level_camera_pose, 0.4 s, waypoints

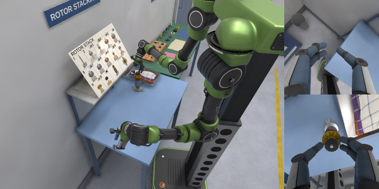R -12 968 1249, 1 100 0, 69 -1 73, 42, tips 0 -30 145, 12 29 147, -12 28 146. L -110 851 519, -47 88 4, -13 -12 98, 24, tips 0 21 146, 12 -20 147, -12 -20 146. Base. Camera 1153, 2 70 71, 100 -2 0
R497742562501600500569499573042t500500500i500500500m500500500 L473713380453588504487488598024t500500500i500500500m500500500 B500500500

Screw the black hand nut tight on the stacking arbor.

R497742562500600500545499589035t500505498i500496499m500497499 L473713380453588505488488599024m500501500
